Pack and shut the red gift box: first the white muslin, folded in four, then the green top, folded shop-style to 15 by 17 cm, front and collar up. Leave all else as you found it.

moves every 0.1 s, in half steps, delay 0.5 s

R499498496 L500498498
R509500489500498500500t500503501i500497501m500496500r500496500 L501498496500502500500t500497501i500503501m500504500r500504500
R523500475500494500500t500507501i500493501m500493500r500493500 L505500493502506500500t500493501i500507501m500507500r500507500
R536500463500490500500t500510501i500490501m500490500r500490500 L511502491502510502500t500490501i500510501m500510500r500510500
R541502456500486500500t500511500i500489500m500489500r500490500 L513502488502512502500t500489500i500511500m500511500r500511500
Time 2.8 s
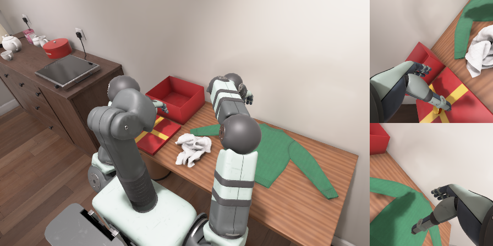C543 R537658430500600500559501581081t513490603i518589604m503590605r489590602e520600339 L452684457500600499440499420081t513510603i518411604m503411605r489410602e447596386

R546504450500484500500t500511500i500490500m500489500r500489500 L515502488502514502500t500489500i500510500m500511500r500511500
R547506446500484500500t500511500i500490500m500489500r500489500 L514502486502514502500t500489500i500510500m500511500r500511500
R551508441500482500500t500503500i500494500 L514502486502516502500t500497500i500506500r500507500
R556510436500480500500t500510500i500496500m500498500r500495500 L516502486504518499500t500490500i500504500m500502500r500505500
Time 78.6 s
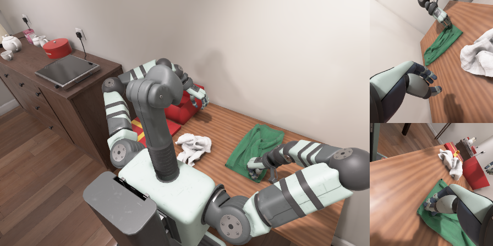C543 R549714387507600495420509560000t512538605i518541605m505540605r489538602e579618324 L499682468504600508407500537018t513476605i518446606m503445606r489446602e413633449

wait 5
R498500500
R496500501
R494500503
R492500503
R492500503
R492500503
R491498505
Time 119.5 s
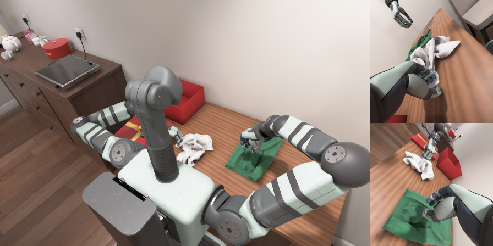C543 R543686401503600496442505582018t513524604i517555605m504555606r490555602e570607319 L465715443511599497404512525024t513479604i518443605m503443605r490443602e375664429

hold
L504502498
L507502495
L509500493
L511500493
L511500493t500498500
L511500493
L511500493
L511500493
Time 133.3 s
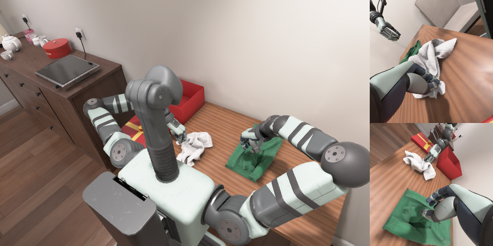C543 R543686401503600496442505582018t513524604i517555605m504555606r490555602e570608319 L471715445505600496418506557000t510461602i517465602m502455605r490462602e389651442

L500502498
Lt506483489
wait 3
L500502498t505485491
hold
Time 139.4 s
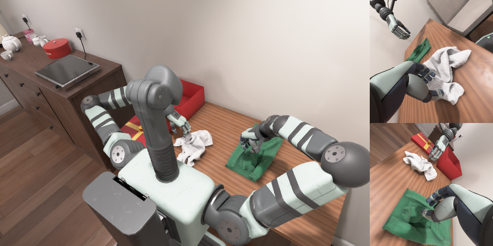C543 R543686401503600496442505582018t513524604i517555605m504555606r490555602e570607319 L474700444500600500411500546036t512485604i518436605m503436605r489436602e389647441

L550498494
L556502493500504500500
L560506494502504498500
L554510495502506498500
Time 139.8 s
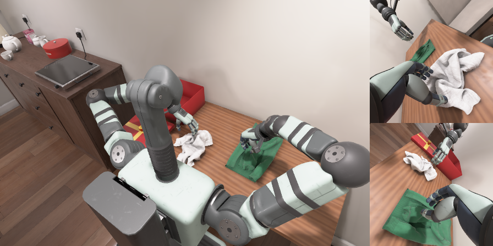C543 R543686401503600496442505582018t513524604i517555605m504555606r490555602e570607319 L483697443500600500412500547067t512501604i518420605m503421605r489420603e395641444

L542514495
L524518497500502500500
L510522499500502500500
L504528498
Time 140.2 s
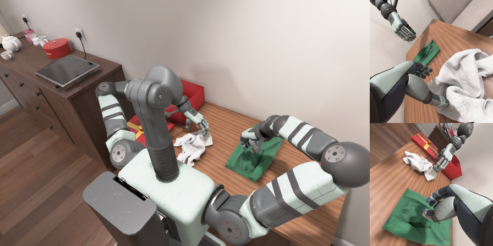C543 R543686401503600496442505582018t513524604i517555605m504555606r490555602e570607319 L494697442499600500413500550075t512504604i518417605m504417605r489417603e406636448

L502534498e507520509
L500536500e507524509
L500538500
L500534498
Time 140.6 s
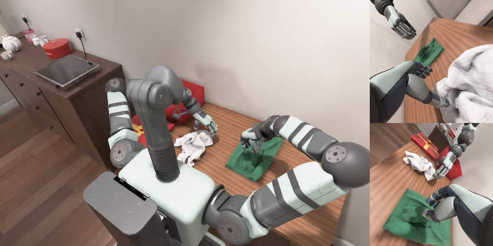C543 R543686401503600496442505582018t513524604i517555605m504555606r490555602e570607319 L502701442500600500415500552075t512504604i518417605m504417605r489417603e416635451

L500528498
L498516498
hold
hold
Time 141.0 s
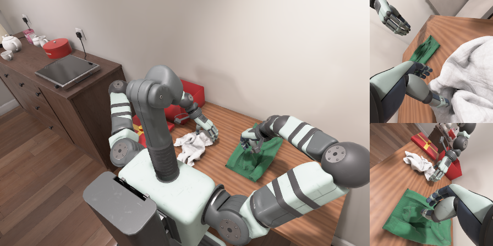C543 R543686401503600496442505582018t513524604i517555605m504555606r490555602e570607319 L503708442500600500415500553075t512504604i518417605m504417605r489417603e418639452

hold
Lt500496500i499505500m500503500r500502500
L500500498t500494500i499506500m500505500r500504500
Li500506500
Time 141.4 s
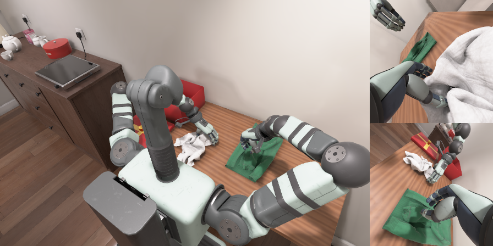C543 R543686401503600496442505582018t513524604i517555605m504555606r490555602e570607319 L503713442500600500415500553075t512504604i518417605m504417605r489417603e419641453

Lt500495500i500506500m500505500r500504500
Lt500494500i500506500m500505500r500504500
Lt500494500i500506500m500505500r500504500
Lt500495500i500506500m500505500r500504500
Lt500495500i500506500m500505500r500504500
Lt500495500i500505500m500505500r500504500
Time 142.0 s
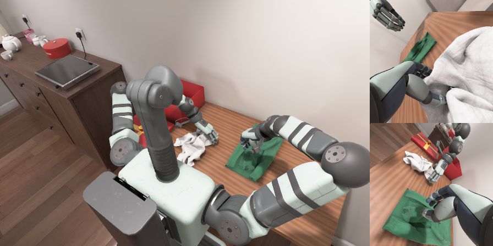C543 R543686401503600496442505582018t513524604i517555605m504555606r490555602e570608319 L503713442500600500415500553065t512499604i517422605m504421605r489420603e418641453

Lt500495500i500505500m500505500r500504500
Lt500495500i500505500m500505500r500505500
Li500505500m500505500r500505500
Lt500496500i500505500m500505500r500505500
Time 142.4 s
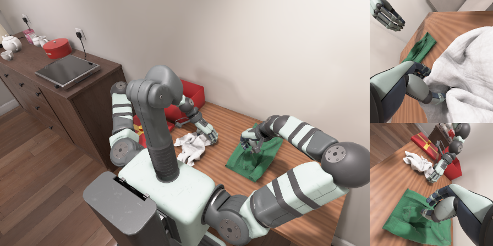C543 R543686401503600496442505582018t513524604i517555605m504555606r490555602e570608319 L503713442500600500415500553052t512493604i518429605m504427605r489424602e418641453

Lt500496500i500504500m500505500r500505500
Lt500496500i500504500m500505500r500505500
Lt500496500i500504500m500505500r500506500
Lt500496500i500504500m500505500r500506500
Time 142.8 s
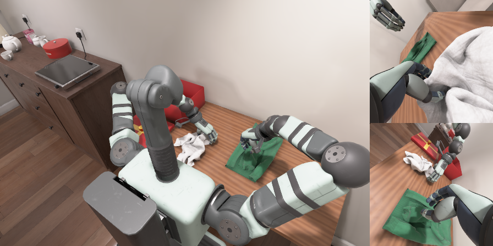C543 R543686401503600496442505582018t513524604i517555605m504555606r490555602e570607319 L503713442500600500415500553041t512488604i518436605m504433605r489429602e418641453

Lt500496500i500504500m500505500r500506500
Lt500496500i500504500m500505500r500506500
Lt500496500i500505500m500505500r500506500
Lt500495500i500505500m500505500r500506500
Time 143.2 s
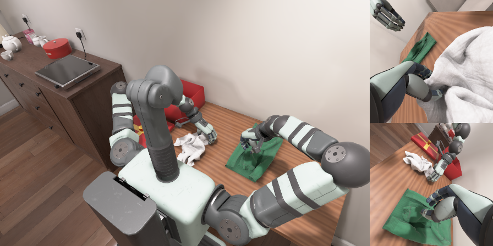C543 R543686401503600496442505582018t513524604i517555605m504555606r490555602e570607319 L503713442500600500415500553031t512484604i517441605m504439605r489435603e418641453

Lt500495500i500505500m500505500r500506500
Lt500495500i500505500m500505500r500506499
Lt500495500i500505500m500505500r500506499
Lt500495500i500505500m500506500r500506500
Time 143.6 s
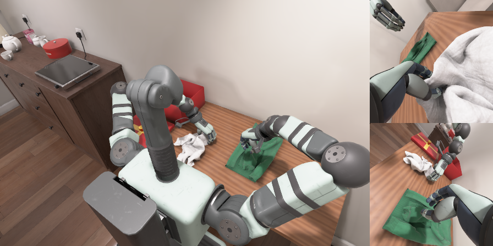C543 R543686401503600496442505582018t513524604i517555605m504555606r490555602e570607319 L503713442500600500415500553022t512480604i517446605m504445605r489442603e418641453

Lt500495500i500505500m500506500r500505500
Lt500494500i500506499m500506500r500505500
Lt500493499i500507498m500506499r500506500
Lt500492499m500506499r500506500
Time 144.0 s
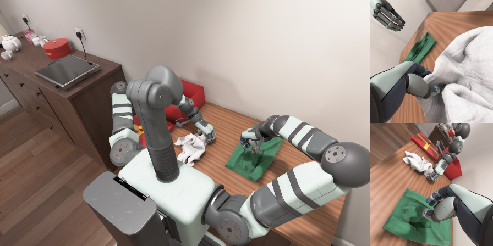C543 R543686401503600496442505582018t513524604i517555605m504555606r490555602e570607319 L503713442500600500415500553011t513474605i517452605m504451606r489450603e418641453

Lt501489497i499507498m500504498
Lt502477491i498513495m500507496
Lt504467483i497520490m501511493
Lt505464481i498521489
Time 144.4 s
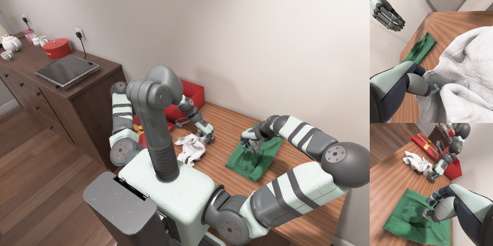C543 R543686401503600496442505582018t513524604i517555605m504555606r490555602e570607319 L503713442500600500415500553003t513471605i518456606m504457606r489456602e418641453

Lt505465482
hold
hold
hold
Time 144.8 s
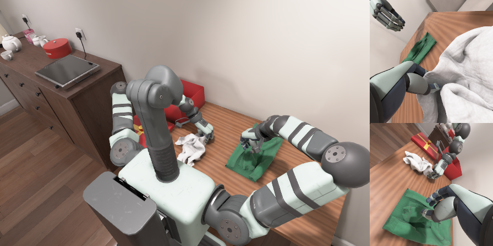C543 R543686401503600496442505582018t513524604i517555605m504555606r490555602e570607319 L503713442500600500415500553001t512471606i517457606m503458607r489461603e418641453

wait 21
L500484500
L498468500498498500500
L498458500496496499500
L498456498
L496450501496498501500
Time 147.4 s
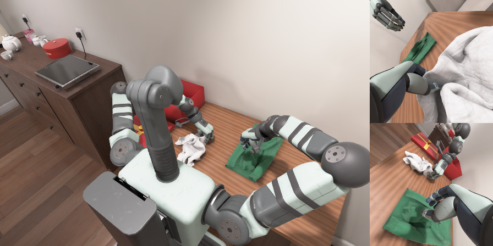C543 R543686401503600496442505582018t513524604i517555605m504555606r490555602e570607319 L503713442500600500415500553000t512470605i518456606m502458606r489461603e418641453

L498444500496496501500
L500438502496496501500
L498436502494496501500
L498432500494496499500
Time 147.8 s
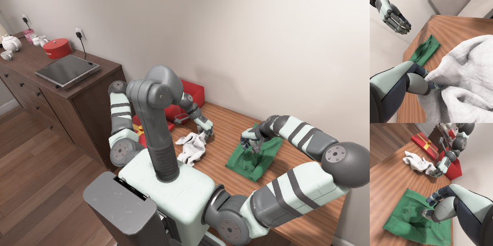C543 R543686401503600496442505582018t513524604i517555605m504555606r490555602e570607319 L503707442500600498414501551000t512470605i518456606m502458606r489461603e417639452

L498428500494494499500e495484493
L498426502494494501500e501480492
L500424502494494501500e503478492
L502422502490490497500
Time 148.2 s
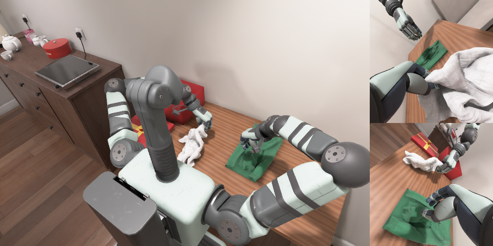C543 R543686401503600496442505582018t513524604i517555605m504555606r490555602e570608319 L503694443500600495413503549000t512470605i518456606m502458606r489461603e415635450

L502422504485486496500
L501422508485484496500
L503420508485484496500
L505422507484484498500
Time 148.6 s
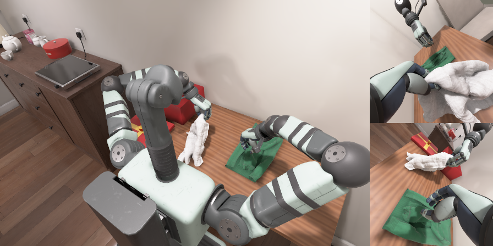C543 R543686401503600496442505582018t513524604i517555605m504555606r490555602e570607319 L502679443501600490411505545000t512470605i518456606m502458606r489461603e414630448

L505426507484484498500
L507428509485486496500
L507428511485486496500
L505432511485486496500
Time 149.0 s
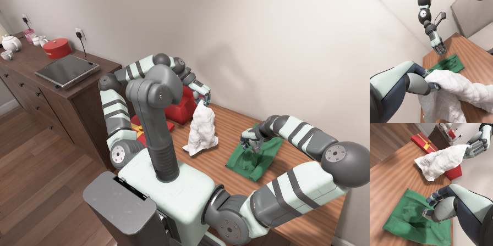C543 R543686401503600496442505582018t513524604i517555605m504555606r490555602e570607319 L503661445505598480407512534000t512470605i518456606m502458606r489461603e413627446

L505436509487486496500
L505440509490488497500
L507444509490488497500
L507450509490490497500
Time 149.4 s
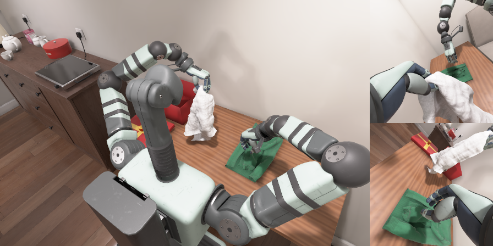C543 R543686401503600496442505582018t513524604i517555605m504555606r490555602e570607319 L505645447510595470404517522000t512470605i518456606m502458606r489460603e414622444

L505456507490490497500
L505462505492492499500
L503466506494492499500
L502480502
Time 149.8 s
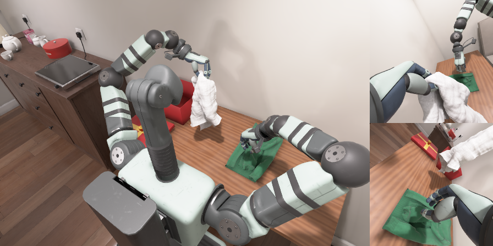C543 R543686401503600496442505582018t513524604i517555605m504555606r490555602e570607319 L506631449516591462403521510000t512470605i518456606m502458606r489460603e417618442

hold
hold
L498500498
hold
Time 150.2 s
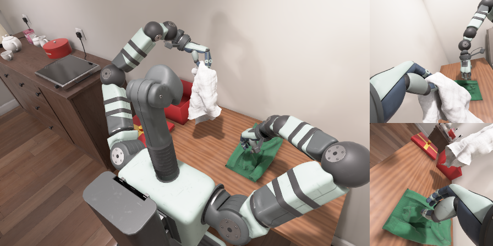C543 R543686401503600496442505582018t513524604i517555605m504555606r490555602e570607319 L508622451520588457403523502000t512470605i518456606m502458606r489460603e421614440

hold
hold
hold
hold
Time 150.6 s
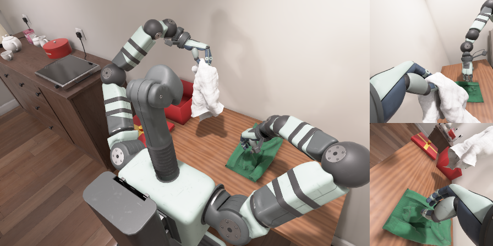C543 R543686401503600496442505582018t513524604i517555605m504555606r490555602e570607319 L508620452521588456403523501000t512470605i518456606m502458606r489460603e422613439

hold
hold
hold
hold
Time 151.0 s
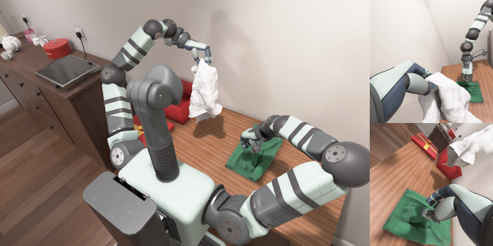C543 R543686401503600496442505582018t513524604i517555605m504555606r490555602e570607319 L508620452521588456403523501000t512470605i518456606m502458606r489460603e422613439

hold
hold
hold
hold
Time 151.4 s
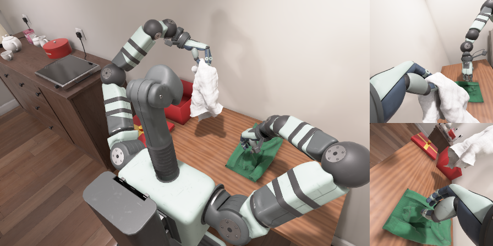C543 R543686401503600496442505582018t513524604i517555605m504555606r490555602e570607319 L508620452521588456403523501000t512470605i518456606m502458606r489460603e422613439

hold
hold
hold
hold
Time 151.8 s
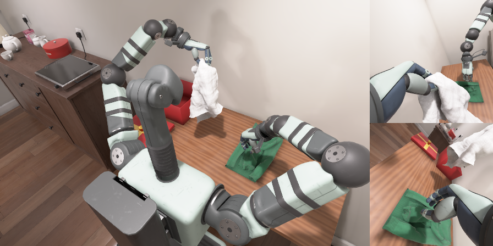C543 R543686401503600496442505582018t513524604i517555605m504555606r490555602e570607319 L508620452521588456403523501000t512470605i518456606m502458606r489460603e422613439

R502494500499504504500t500496500i500504500m500504500r500504500
R502490504499506508500t500493500i500507500m500507500r500507500
R505488505497508508500t500492500i500508500m500508500r500508500
R505486505497512510500
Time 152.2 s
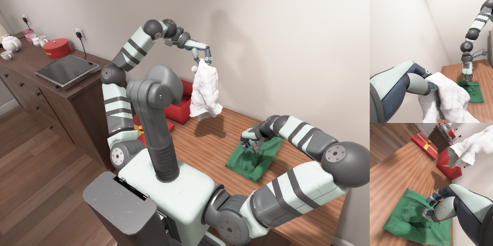C543 R543686401503600496442505582018t513524604i517555605m504555606r490555602e570607319 L508620452521588456403523501000t512470605i518456606m502458606r489460603e422613439

R505484507498514512500
R507484509496514515500
R507484509496514515500
R505484509496516515500
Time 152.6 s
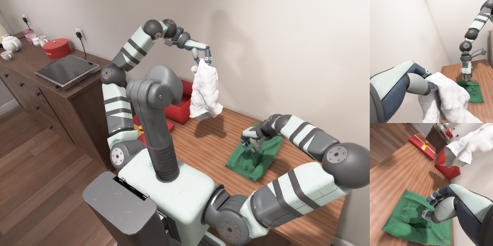C543 R543684401499600495445503583027t513520604i517559605m504559606r490560602e571608319 L508620452521588456403523501000t512470605i518456606m502458606r489460603e422613439

R505482511496516517500
R507482511496518519500
R507482511494520519500
R505484511494520519500
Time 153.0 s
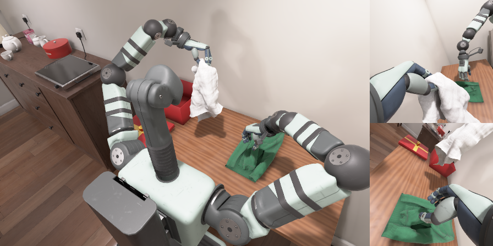C543 R544681404488599493454501589035t513516604i517563605m504563606r490564602e572609319 L508620452521588456403523501000t512470605i518456606m502458606r489460603e422613439

R506484513494520519500
R505484511495520521500
R505484511497520523500
R505488511497520523500
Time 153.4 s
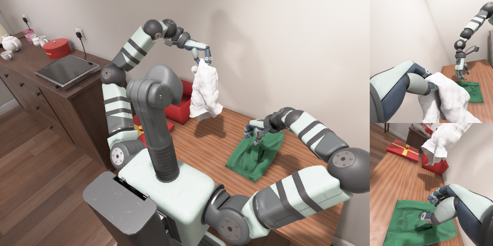C543 R546677406474596492466499594035t513516604i517563605m504563606r490564602e574611318 L508621452521588456403523501000t512470605i518456606m502458606r489460603e422613439

R504488512499520522500
R501488510503522522500
R501490510503522522500
R501490510503520522500
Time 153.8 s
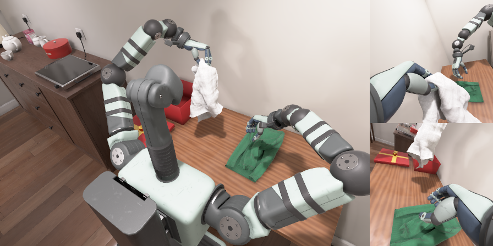C543 R546674409458591493481499598035t513516604i517563605m504563606r490564602e576614318 L508621452521588456403523501000t512470605i518456606m502458606r489460603e422613439

R501490510503518522500
R499492510503518520500
R497494510503520520500
R497494508505518520500
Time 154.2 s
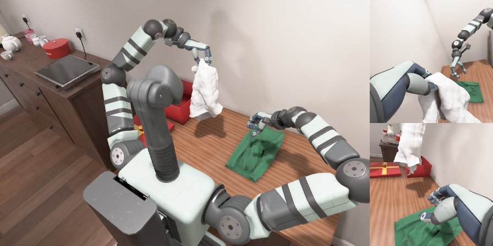C543 R547671412445583499495498600035t513516604i517563605m504563606r490564602e579618316 L508621452521588456403523501000t512470605i518456606m502458606r489460603e422613439

R497494508505516520500
R497494508502516518500
R497496508502516516500
R495496507502514514500
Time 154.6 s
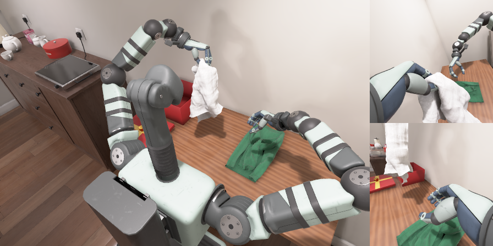C543 R547669415431572511512497599035t513516604i517563605m504563606r490564602e582623314 L508620452521588456403523501000t512470605i518456606m502458606r489460603e422613439

R495496505502512514500
R497498504502512512500
R499498504501510510500
R497498504501508510500
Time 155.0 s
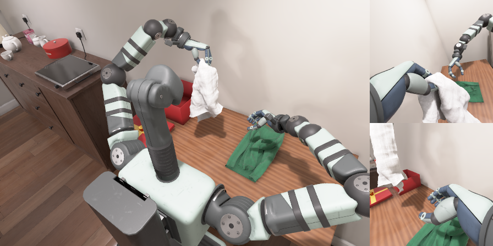C543 R546668418424561522525497597035t513516604i517563605m504563606r490564602e584627313 L508620452521588456403523501000t512470605i518456606m502458606r489460603e422613439

hold
hold
hold
R494498503497500504500t500503500i500497500m500497500r500497500
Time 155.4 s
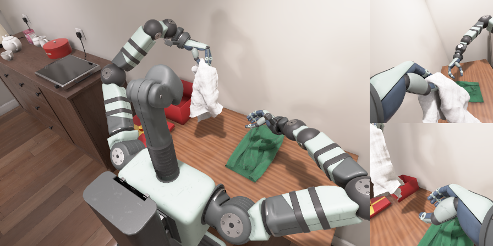C543 R546667420421553529534499594035t513516604i517563605m504563606r490564602e585629312 L508620452521588456403523501000t512470605i518456606m502458606r489460603e422613439

R489496509493502511500t500506499m500498499
R486494514492502513500t500502500i500499500m500498500r500498500
R484492516488500516500t500502500i500499500r500499500
R480490519486500520500t500507498i500495499m500497499
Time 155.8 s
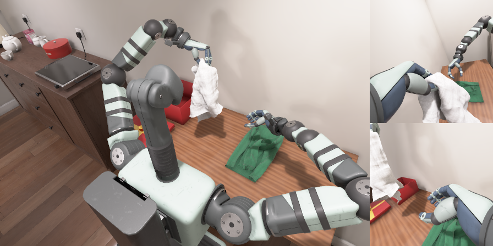C543 R545667421420550532537500593035t513516604i517563605m504563606r490564602e585630312 L508620452521588456403523501000t512470605i518456606m502458606r489460603e422613439

R478490521485502522500t500499500i500499500m500499500e501502536
R479490523485502524500
R477490525483502524500
R477490523483502524500t500498501
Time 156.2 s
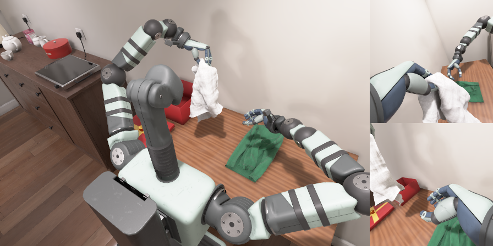C543 R543666423416545530537508592029t513519604i517561605m504561605r490561602e585629315 L508620452521588456403523501000t512470605i518456606m502458606r489460603e422613439

R477490523483502524500
R477490523485502522500
R478490521485502522500
R480492519486502520500
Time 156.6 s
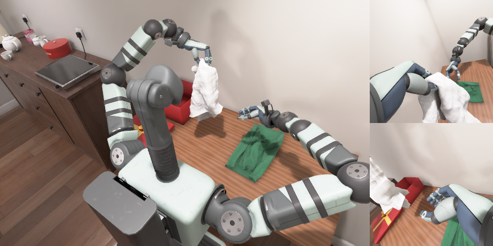C543 R538664428409533526535525590028t513520604i517560605m504560605r490561602e585628322 L508620452521588456403523501000t512470605i518456606m502458606r489460603e422613439

R484492516488502518500
R486494514490500515500
R487494510491500511500
R493496505497502506500
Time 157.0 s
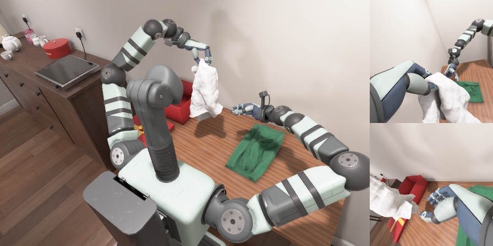C543 R533661434405520523530543585029t513518605i517560605m504560605r490561602e584628329 L508620452521588456403523501000t512470605i518456606m502458606r489460603e422613439

hold
R499498496500500500500
hold
hold
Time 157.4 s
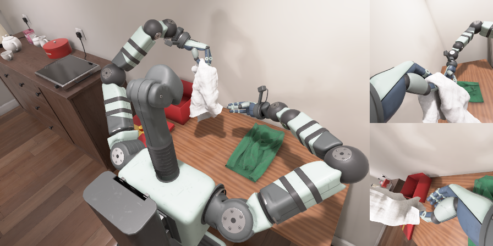C543 R530660437403510522524554581029t513518605i517560605m504560605r490561602e584629335 L508620452521588456403523501000t512470605i518456606m502458606r489460603e422613439

R494500499
R486500500
R478500499
R474500499
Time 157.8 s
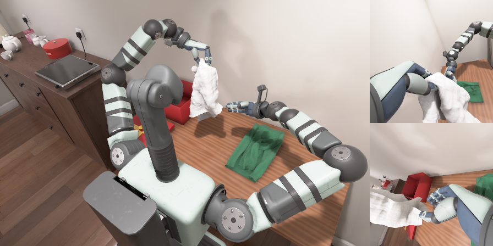C543 R529659438403508523524556580029t513518605i517560605m504560605r490561602e584629336 L508620452521588456403523501000t512470605i518456606m502458606r489460603e422613439

R474500499
R476500499
R478498499
R482498500
